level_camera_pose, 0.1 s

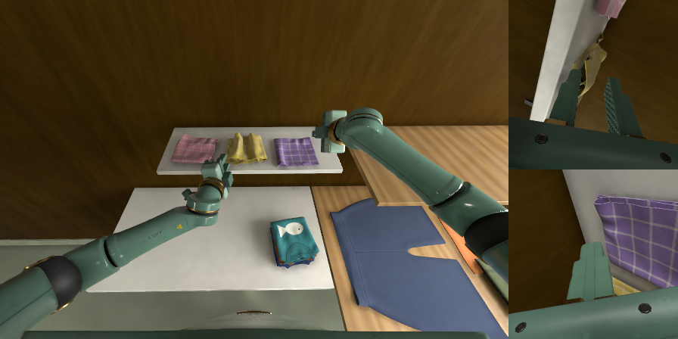R 199 404 519, -18 64 75, 1 76 -65, 0. L -96 468 457, 13 21 97, -16 -96 23, 26. Base. Head 0 48. Camera 1659, 0 74 67, 100 0 0
R550601380482564575501576435000 L476617364513521597484404523026 B500500500 E500500

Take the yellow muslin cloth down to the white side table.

L476617367514521597484404523025
